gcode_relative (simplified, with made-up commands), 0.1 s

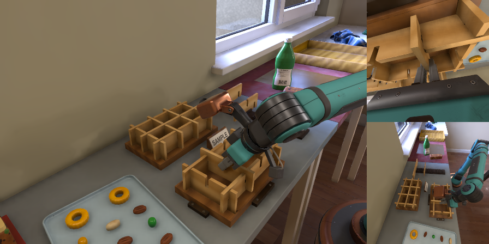R 346 697 1036, 56 10 -82, -18 98 0, 8. Camera -42 1106 1488, 70 -51 -50, -60 -80 -4

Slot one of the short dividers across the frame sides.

G91 G1 X-0.2 Y0.0 Z-2.3 A0.0 B0.0 C0.0 S0.0
